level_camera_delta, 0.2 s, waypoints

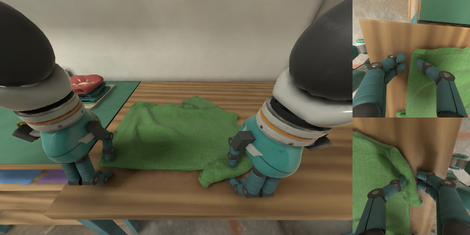R 130 240 139, -1 98 17, 4 17 -98, 21, tips 0 -19 145, 12 19 146, -12 19 146. L -161 241 155, 0 99 14, 0 -14 99, 20, tips 0 19 145, 12 -19 146, -12 -19 146. Base. Head 0 36. Camera 259, 0 58 81, 100 0 0

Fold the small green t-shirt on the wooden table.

R502502506502500500492t500505500i500496501m500496501 L500502504504499500492t500495500i500504500m500503500 B501500500 E500500
